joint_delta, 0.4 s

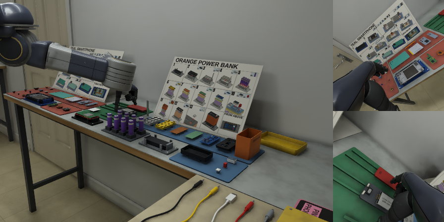R joints 43 75 -93 99 42 -70 62, 548 -150 45, 1 -1 -100, 100 0 1, 71, tips 15 -12 123, 15 106 124, 6 43 74, -10 41 66, -21 39 60. L joints -76 -67 146 125 93 -112 8, 268 393 236, 0 0 -100, -100 0 0, 96, tips 15 12 123, 21 -106 124, 4 -106 125, -13 -107 122, -28 -104 102. Torso joints 525. Base. Camera -256 -1059 385, 74 61 -29, 64 -76 3

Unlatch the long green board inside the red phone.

R509508500538506479521483t500516501i500489502m500500499r500500500l500500500 L501501500500500500500500 B500500500
